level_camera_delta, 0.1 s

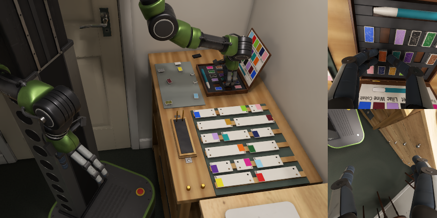R -207 684 434, 32 93 -17, 82 -36 -44, 126, tips 0 -75 146, 12 74 147, -12 74 147. L 310 855 1025, 0 100 0, -14 0 99, 20, tips 0 19 145, 12 -18 147, -12 -17 147. Base. Camera 1708, 2 71 70, 100 -2 0

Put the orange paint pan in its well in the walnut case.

R500500500i500500500m500500500 L500500500500500500503t500502500i500498500m500498500
